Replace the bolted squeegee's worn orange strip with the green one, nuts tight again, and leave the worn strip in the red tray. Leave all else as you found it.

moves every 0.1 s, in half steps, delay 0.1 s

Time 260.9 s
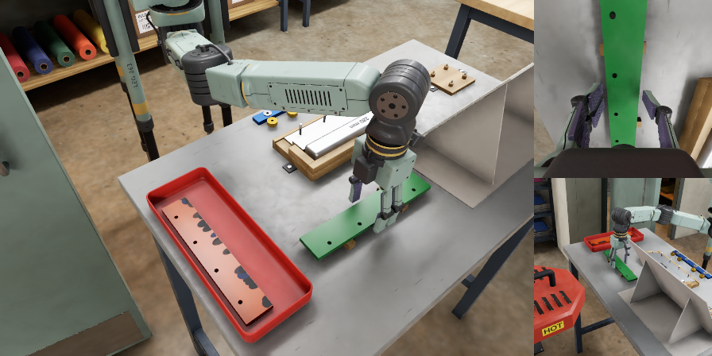C546 R544642366500600500443500582063e472605415

R500500500500500500476
hold
hold
hold
hold
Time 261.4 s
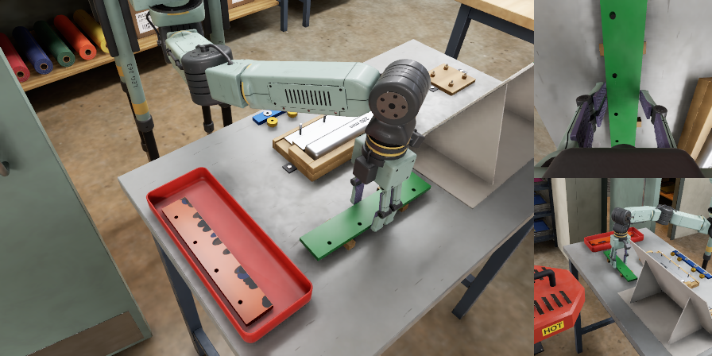C546 R544642366500600500443500582051e472605415

hold
hold
hold
R500498500
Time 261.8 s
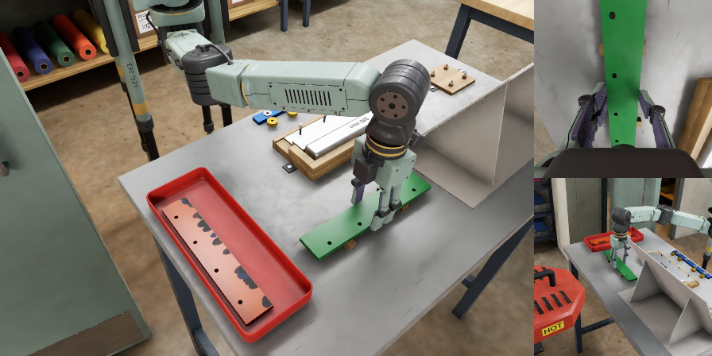C546 R544642366500600500443500582050e472605415

R500484500
R500466500
R498448502
R495440509
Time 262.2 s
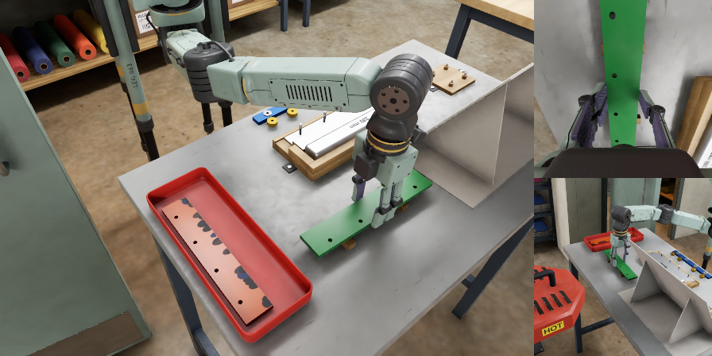C546 R544639366500600500443500582050e473603417

R480452531
R463470552
R451488564
R450496570
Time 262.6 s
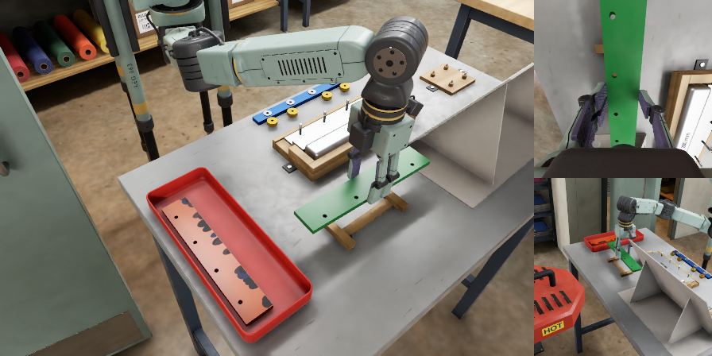C546 R540629372500600499443501582050e466598416

R452500574502500502500
R459500575
R473500579
R490502584502498500500
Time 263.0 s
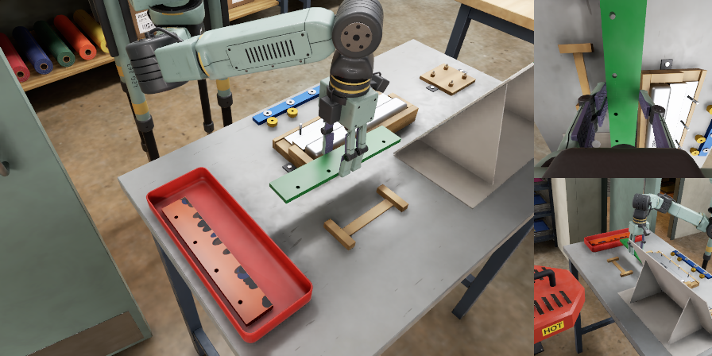C546 R530629388500600499443501582050e448597413

R510502583
R528502579502498502500
R538504577502496502500
R541504575502496500500
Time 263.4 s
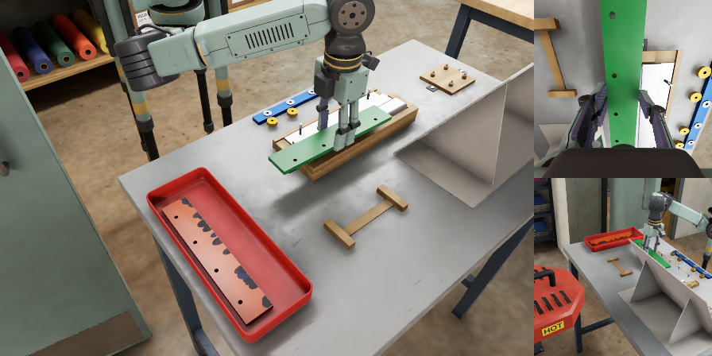C546 R531629406500600499442501582050e446596414

R541502573
R538502567502498500500
R530502550
R522500537500498500500
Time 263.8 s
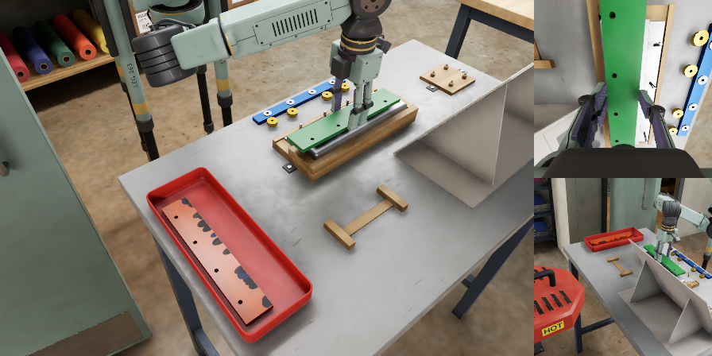C546 R540630421500600500440500580050e454594415

R511500521
hold
hold
hold
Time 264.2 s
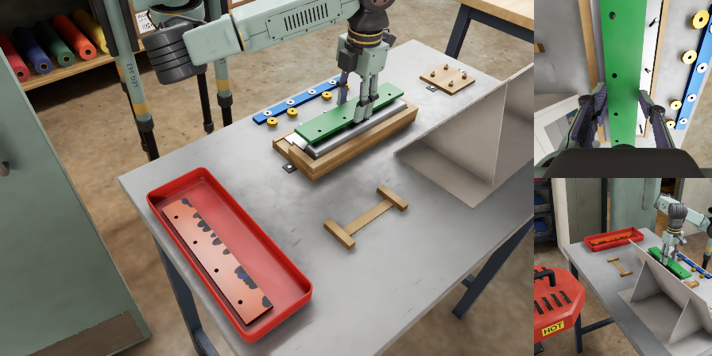C546 R543631426499600500440500580050e457594416

hold
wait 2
R490500514
R478500530
R469500539
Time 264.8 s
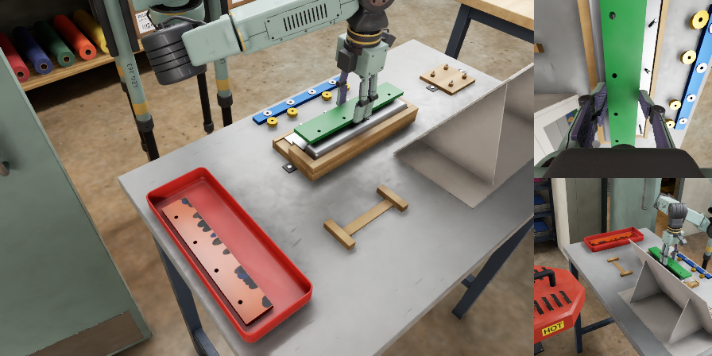C546 R542631427499600500440500580050e456594415

R469500539
R475500534
R480500527502500500500
R488502516
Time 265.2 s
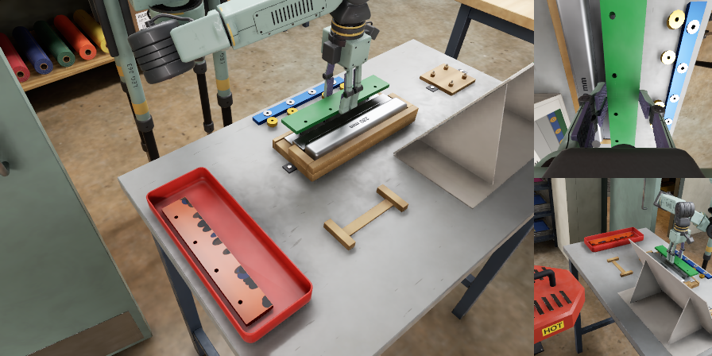C546 R536631435500600499440500580050e451593415

R495506505
R500510500
R502510500
R500508500
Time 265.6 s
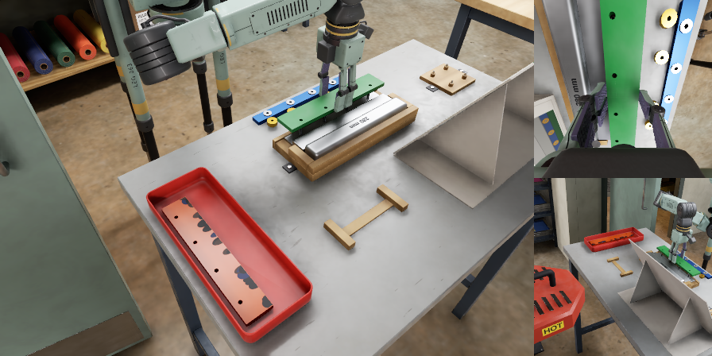C546 R534632437500600500440500580050e450593415

R500506500
hold
hold
hold
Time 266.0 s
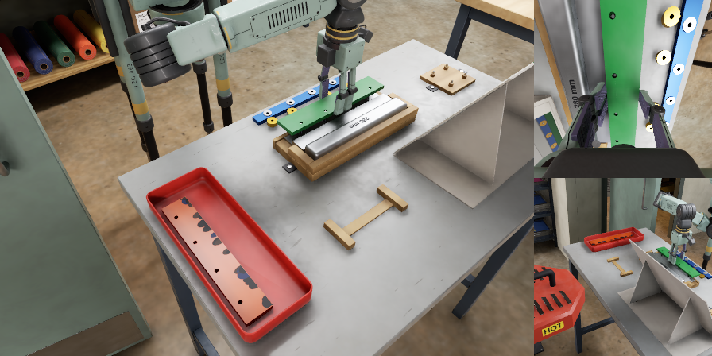C546 R535634437500600500440500580050e449594415

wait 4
R500508500
R500516500
R500518500
R500516500
hold
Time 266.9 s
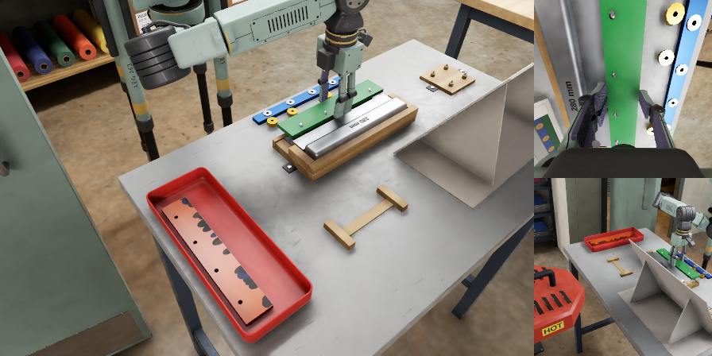C546 R535637437500600500440500580050e449595414

hold
hold
R500500500500500500512
hold
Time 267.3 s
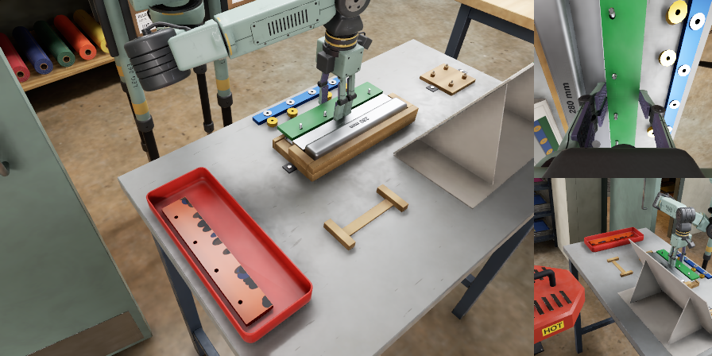C546 R535638437500600500440500580050e449596414

hold
hold
hold
hold
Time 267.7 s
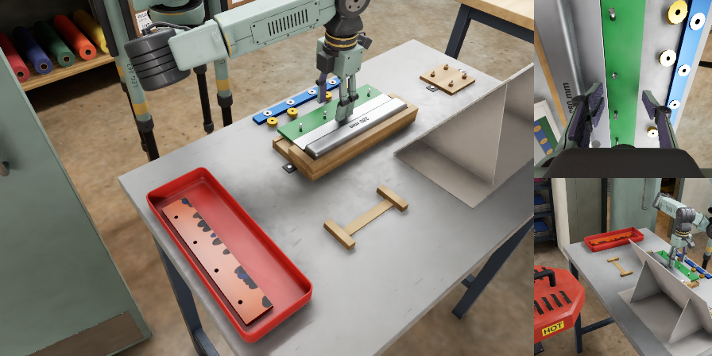C546 R535638437500600500440500580062e449596414

R500490500
R498472500
R488462514
R471464539
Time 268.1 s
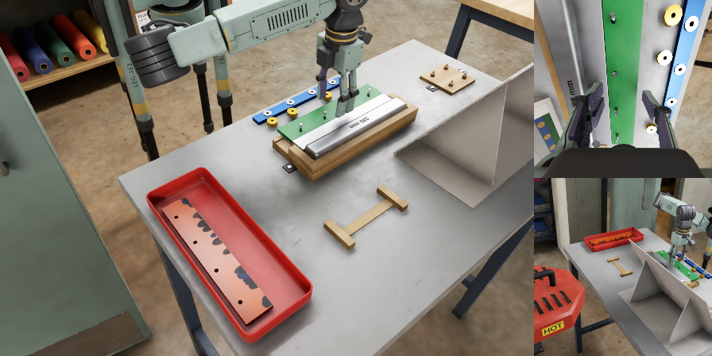C546 R534634438500600500440500580062e449594414

R458478559
R449490568
R449506568
R453520564
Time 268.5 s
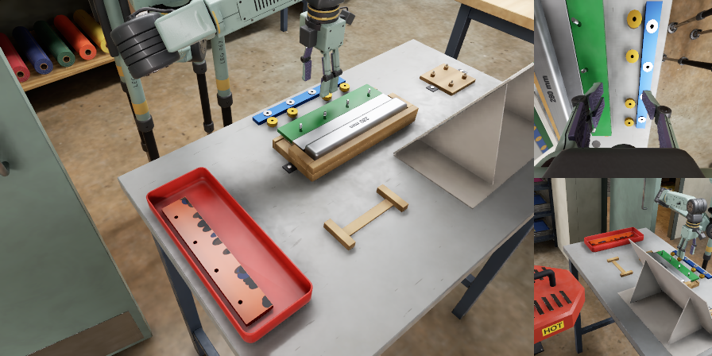C546 R525630450501600499440501580062e445590416

R464530546
R483534523
R495528507
R500514500
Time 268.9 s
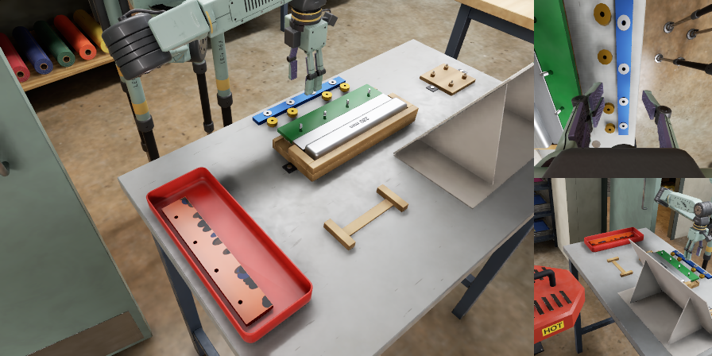C546 R519636459500600500440501580062e441591416

hold
R500500500
hold
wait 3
R498522500500500500474
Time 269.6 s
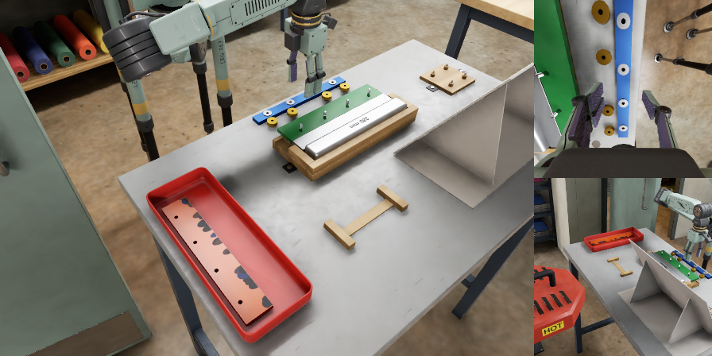C546 R519637458500600500440500580062e441592415

R498542498
R498542498
R500532500
R500518500
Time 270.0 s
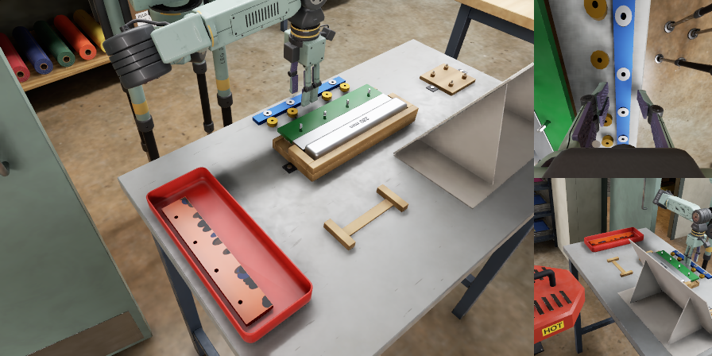C546 R518645458500600500440500580042e440594414

hold
hold
R500500500500500500479
hold
hold
